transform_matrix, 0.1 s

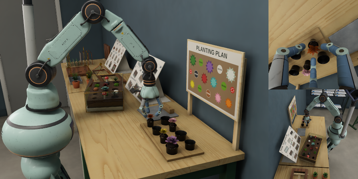R 484 -125 85, 0 0 -100, 89 45 0, 50, tips 0 -33 147, 28 16 146, -29 17 147. Base. Camera 60 -1293 626, 27 91 -32, 95 -30 -4
matrix: -0.454 0.891 -0.001 0.484 0.891 0.454 0.001 -0.125 0.001 0.000 -1.000 0.085; gripper: 0.050; thumb: 0.000 -0.033 0.147; index: 0.028 0.016 0.146; middle: -0.029 0.017 0.147
base: 0.000 0.000 0.000

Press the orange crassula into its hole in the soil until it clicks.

matrix: -0.454 0.891 0.000 0.484 0.891 0.454 0.001 -0.125 0.001 0.000 -1.000 0.080
